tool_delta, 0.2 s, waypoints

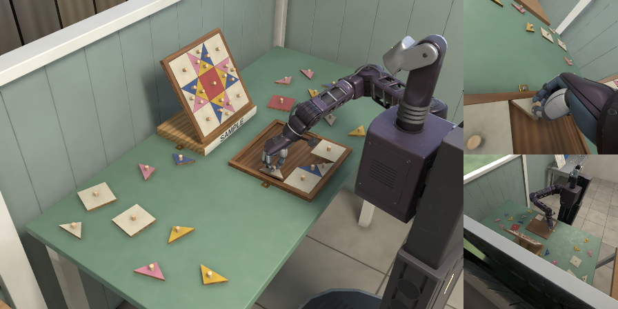R 140 968 1143, 0 100 0, -98 0 -20, 5, tips 12 29 104, 20 46 105, 5 48 105, -9 35 50, -18 34 45. Base. Camera 1011, 0 63 78, 100 -1 0

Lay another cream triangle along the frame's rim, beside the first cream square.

R502501509500500500495t501505499i500497499m500498499r501499501l500500500
